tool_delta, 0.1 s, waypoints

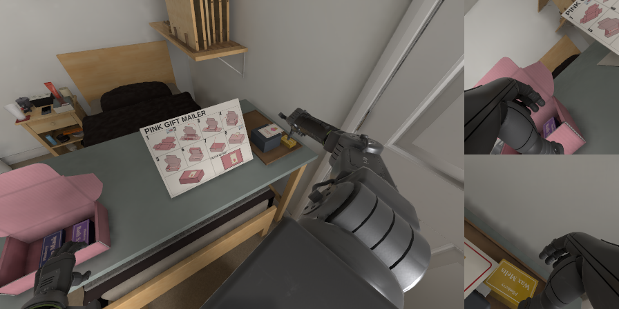R 315 570 684, -10 98 18, 80 -3 60, 62, tips 13 2 105, 18 77 105, 4 77 105, -11 77 102, -23 79 90. L -373 498 109, -21 88 42, 40 47 -79, 55, tips 13 -6 105, 18 -73 105, 4 -73 105, -10 -74 102, -23 -75 92. Base. Head -42 46. Camera 1445, 0 72 69, 100 0 0

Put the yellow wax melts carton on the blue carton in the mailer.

R504496553501500499500t500500500i500500500m500500500r500500500l500500501 L500500501500500500501i500500500m500500500r500500500l500500500 B500500500 E495498
